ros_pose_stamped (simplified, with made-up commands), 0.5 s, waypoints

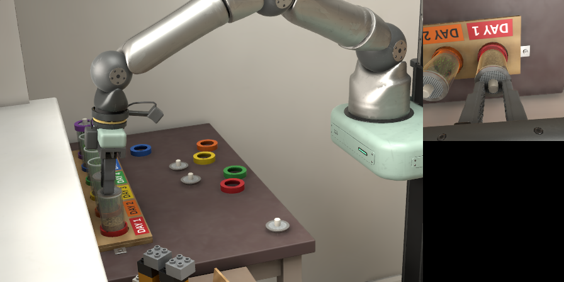R 727 188 117, 14 0 -99, 0 100 0, 22. Camera 842 1422 659, -24 -90 -36, -96 28 -5
pose: {position: {x: 0.7271, y: 0.1884, z: 0.1167}, orientation: {x: 0.000, y: 0.998, z: 0.001, w: 0.069}}
gripper: {position: 0.0218}

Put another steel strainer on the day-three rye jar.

pose: {position: {x: 0.6894, y: 0.1983, z: 0.1435}, orientation: {x: 0.001, y: 0.998, z: 0.001, w: 0.069}}
gripper: {position: 0.0258}
